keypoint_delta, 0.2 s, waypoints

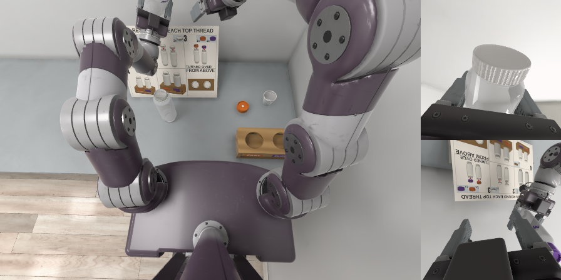R -9 362 547, -44 74 52, -85 -15 -50, 78. L -164 358 645, 25 -58 77, -88 -47 -7, 70. Base. Head 2 68. Camera 769, 0 93 37, 100 0 0

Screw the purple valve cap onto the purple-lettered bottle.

R497499499500501501500501501 L497500499508504502492496500 B500499500
